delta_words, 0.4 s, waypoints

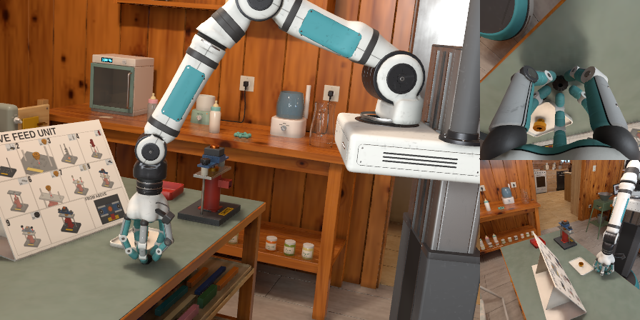R -177 540 1351, 0 100 1, -94 0 33, 33, tips 0 -25 147, 24 -8 147, 14 20 146, -15 20 146, -24 -8 146. Camera 565, 2 22 98, 100 -8 0

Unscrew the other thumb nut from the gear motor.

R right 5 up 30 away 17 cw 6 close 14t500509500i492502500m496494500r505494500l508503500
